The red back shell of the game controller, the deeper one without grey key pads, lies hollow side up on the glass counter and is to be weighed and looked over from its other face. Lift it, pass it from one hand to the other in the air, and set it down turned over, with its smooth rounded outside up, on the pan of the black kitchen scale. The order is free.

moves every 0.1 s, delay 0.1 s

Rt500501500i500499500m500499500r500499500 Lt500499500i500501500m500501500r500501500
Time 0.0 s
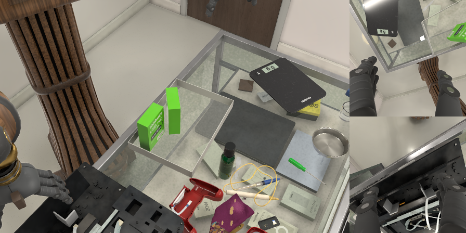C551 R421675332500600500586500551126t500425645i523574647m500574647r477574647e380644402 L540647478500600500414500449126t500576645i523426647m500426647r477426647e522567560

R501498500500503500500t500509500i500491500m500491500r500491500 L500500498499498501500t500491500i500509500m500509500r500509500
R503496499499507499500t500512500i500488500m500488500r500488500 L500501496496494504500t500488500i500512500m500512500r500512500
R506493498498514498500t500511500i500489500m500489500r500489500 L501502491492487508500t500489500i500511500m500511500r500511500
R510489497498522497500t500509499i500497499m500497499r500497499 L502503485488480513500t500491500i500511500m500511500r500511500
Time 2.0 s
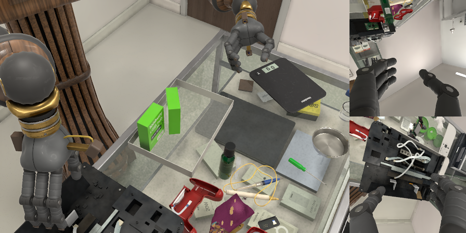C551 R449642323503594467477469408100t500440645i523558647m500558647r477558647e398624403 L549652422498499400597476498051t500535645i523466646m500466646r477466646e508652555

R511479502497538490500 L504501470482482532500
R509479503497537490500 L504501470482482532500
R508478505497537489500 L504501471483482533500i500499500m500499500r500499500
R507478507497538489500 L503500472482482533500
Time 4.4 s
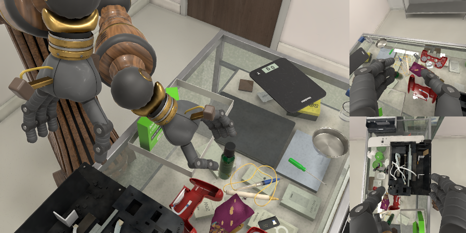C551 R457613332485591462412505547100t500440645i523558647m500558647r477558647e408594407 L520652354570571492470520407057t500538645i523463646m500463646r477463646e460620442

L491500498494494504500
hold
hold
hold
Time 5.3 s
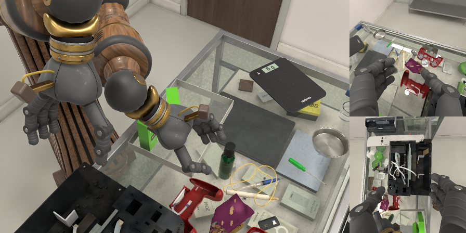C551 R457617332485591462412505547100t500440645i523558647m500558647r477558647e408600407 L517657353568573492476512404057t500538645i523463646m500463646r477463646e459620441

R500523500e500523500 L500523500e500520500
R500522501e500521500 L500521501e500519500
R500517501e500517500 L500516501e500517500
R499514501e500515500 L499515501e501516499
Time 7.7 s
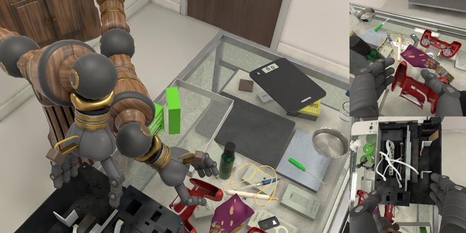C551 R457653332485591462412505547100t500440645i523558647m500558647r477558647e408635407 L517692353568573492476512404057t500538645i523463646m500463646r477463646e459656441

L510512507500499502500t500497500i500503500m500503500r500503500
L512517510500499502500t500490499i500505500m500505500r500505500
L512521510t500481495i500512498m500512498r500512498
L509523507501500500500t500501500i500501500m500501500r500501500
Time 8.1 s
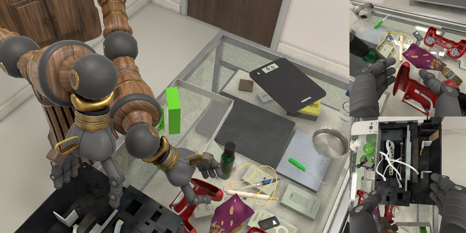C551 R457653332485591462412505547100t500440645i523558647m500558647r477558647e408635407 L520698356565575494477512404049t500534645i523466646m500466646r477466646e461660442

L505520503
L503515500500500499500t500510502
L501510500
L500506500
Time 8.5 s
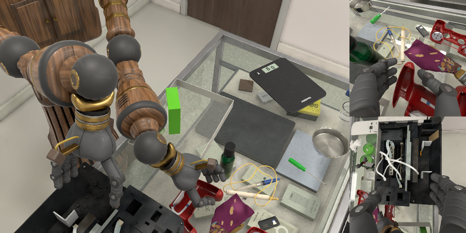C551 R457653332485591462412505547100t500440645i523558647m500558647r477558647e408635407 L523706357566575494477513404046t500532644i523468646m500468646r477468646e463662444

L500503500
hold
hold
hold
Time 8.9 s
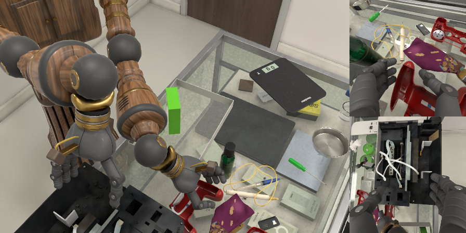C551 R457653332485591462412505547100t500440645i523558647m500558647r477558647e408635407 L523708357566575494477513404048t500534645i523468646m500468646r477468646e463662443

hold
L500501501t500496500i500504500m500504500r500504500
L500502501t500488500i500512500m500512500r500512500
hold
Lt500492500i500508500m500508500r500508500
L499500500499501500500t500499500i500498500m500499500r500500499
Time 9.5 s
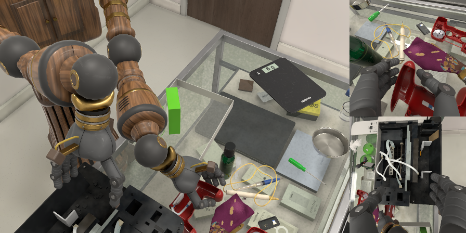C551 R457653332485591462412505547100t500440645i523558647m500558647r477558647e408635407 L524709357566575494477513404033t500526645i523476647m500476647r477474647e463662444

Lt500496498i500498499m500500499r500502499
L499500500500500500500t500492497i500500499m500502498r500504498
L500499500t500493497
Lt500491498i500505500m500506499r500508499
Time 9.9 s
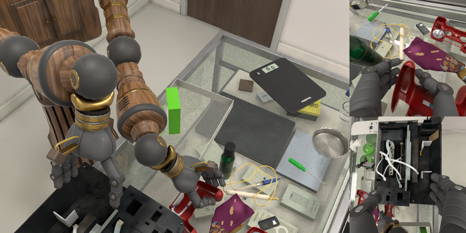C551 R457653332485591462412505547100t500440645i523558647m500558647r477558647e408635407 L523709357566575493476512404030t500524644i523476646m500476646r477474646e463664444

Lt500492498m500507499r500508499
hold
Lt500492498m500507499
L499498501t500491497i500502499r500508498
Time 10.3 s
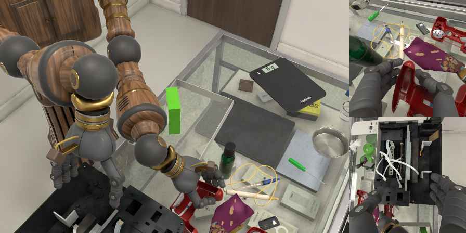C551 R457653332485591462412505547100t500440645i523558647m500558647r477558647e408635407 L523709357566575493476513404029t500523644i523481646m500476646r477475647e463663444

L498495502500499500500
L497491505500497500500
L495485509500496500500
L493478512500495500500
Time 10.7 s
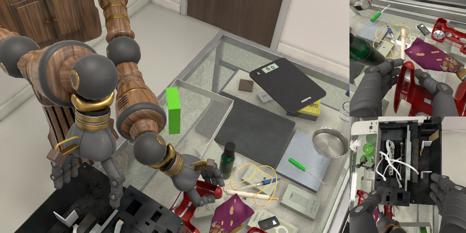C551 R457653332485591462412505547100t500440645i523558647m500558647r477558647e408635407 L523707358566575495478513403028t500523644i523482645m500477646r477476646e462665444

L492471513500495500500
L492465511499495501500
L493459508498496503500
L494455504497501506500
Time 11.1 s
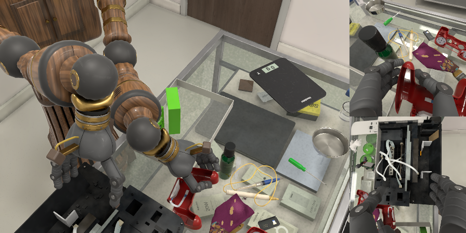C551 R457653332485591462412505547100t500440645i523558647m500558647r477558647e408635407 L519693364565576499485511402027t500523644i523482645m500477646r477476646e459667445

L492456499497508509500
L490463494498515509500
L489471489499523508500
L489482484500529506500
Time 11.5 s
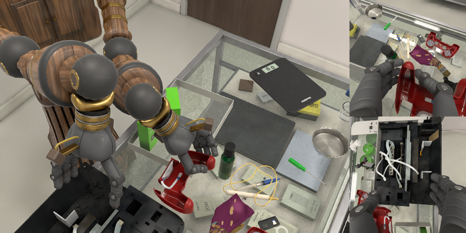C551 R457653332485591462412505547100t500440645i523558647m500558647r477558647e408635407 L516677363556582489473505404027t500523644i523482645m500477646r477476646e460664444

L489490481502531503500
L489496479503532501500
L489499478502533500500
L488500476501533499500
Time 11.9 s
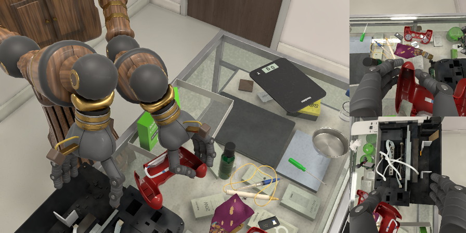C551 R457653332485591462412505547100t500440645i523558647m500558647r477558647e408635407 L511672354541586469433505426027t500523644i523482645m500477646r477476646e463663444

L487502473500533498500
L484503469497532497500
L481504465495531496500
L480505465494528496500
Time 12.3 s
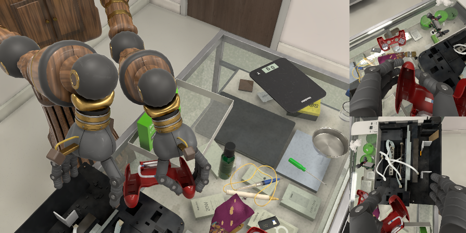C551 R457653332485591462412505547100t500440645i523558647m500558647r477558647e408635407 L504673342524585452406508467027t500523644i523482645m500477646r477476646e465659443

L481504467492524496500
L484503474493518497500
L489502483495511498500
L494500491496506499500
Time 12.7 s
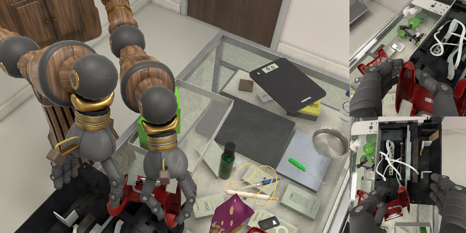C551 R457653332485591462412505547100t500440645i523558647m500558647r477558647e408635407 L496675327509579439401513501027t500523644i523482645m500477646r477476646e466652442

hold
hold
hold
L500502500501501501500
